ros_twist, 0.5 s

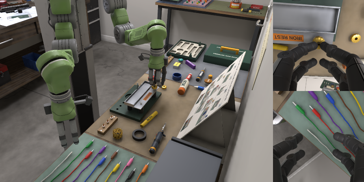R 320 -480 993, 0 0 -100, 75 -66 0, 56, tips 18 -36 147, 18 36 147, -18 36 147, -18 -36 146. L 417 11 958, 8 0 -100, -6 100 0, 3, tips 19 10 147, 18 -9 147, -18 -10 147, -18 10 147. Base. Camera 792 -871 1551, -40 73 -56, 87 49 1

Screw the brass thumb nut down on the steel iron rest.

right_twist: {linear: {x: 0.000, y: 0.000, z: 0.000}, angular: {x: 0.00, y: 0.00, z: 0.00}}
right_gripper: {position: 0.055}
right_thumb: {thumb_x: 0.000, thumb_y: 0.000, thumb_z: 0.000}
right_index: {index_x: 0.000, index_y: 0.000, index_z: 0.000}
right_middle: {middle_x: 0.000, middle_y: 0.000, middle_z: 0.000}
right_ring: {ring_x: 0.000, ring_y: 0.000, ring_z: 0.000}
left_twist: {linear: {x: -0.022, y: 0.026, z: 0.000}, angular: {x: 0.00, y: 0.00, z: 2.20}}
left_gripper: {position: 0.003}
left_thumb: {thumb_x: 0.000, thumb_y: 0.000, thumb_z: 0.000}
left_index: {index_x: 0.000, index_y: 0.000, index_z: 0.000}
left_middle: {middle_x: 0.000, middle_y: 0.000, middle_z: 0.000}
left_ring: {ring_x: 0.000, ring_y: 0.000, ring_z: 0.000}
cmd_vel: {linear: {x: 0.000, y: 0.000}, angular: {z: 0.000}}
